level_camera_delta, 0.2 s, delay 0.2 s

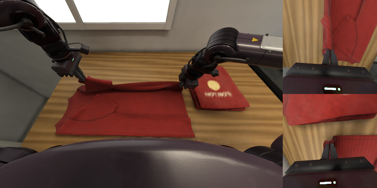R 231 430 338, 0 96 27, 0 27 -96, 5. L -277 332 301, 0 100 6, 0 6 -100, 3. Base. Head 0 57. Camera 499, 0 84 54, 100 0 0

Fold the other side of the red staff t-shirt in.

R500509484506500500495 L500534448500500500497 B500500500
